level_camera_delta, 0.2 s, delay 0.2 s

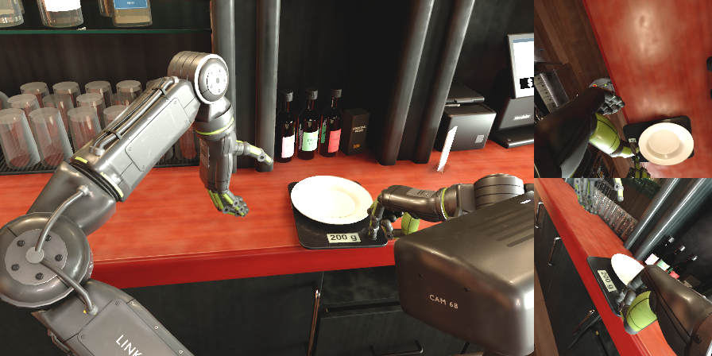R 219 498 578, -30 94 15, -69 -33 65, 0, tips 21 45 80, 17 50 125, 6 44 75, -10 40 67, -22 38 60. L -17 391 588, 69 62 37, 55 -79 29, 73, tips 15 -3 124, 21 -90 126, 4 -91 126, -13 -91 121, -28 -92 108. Camera 1628, 2 55 84, 100 -3 0

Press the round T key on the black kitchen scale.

R499496500t501500501i501495498m500500500r500500500l500500501 L500500500500500500499t500500500i500500500m500500500r500500500l500499500
